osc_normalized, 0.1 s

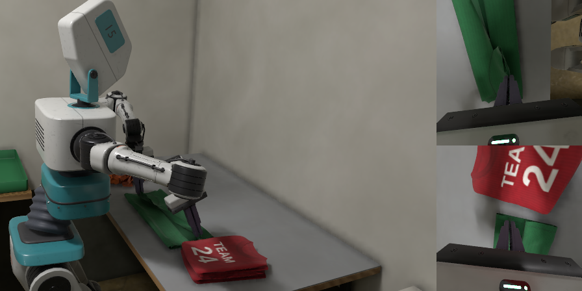R 392 -234 37, 37 -1 -93, -93 0 -37, 4. L 313 121 64, 13 0 -99, -99 0 -13, 3. Base. Camera -269 -1450 725, 49 83 -27, 87 -49 8

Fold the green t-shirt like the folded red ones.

[-0.015, 0.001, -0.016, 0.004, -0.014, 0.000, 0.91, -0.025, -0.002, -0.050, 0.000, 0.000, 0.000, 1.00, 0.000, 0.000, 0.000]
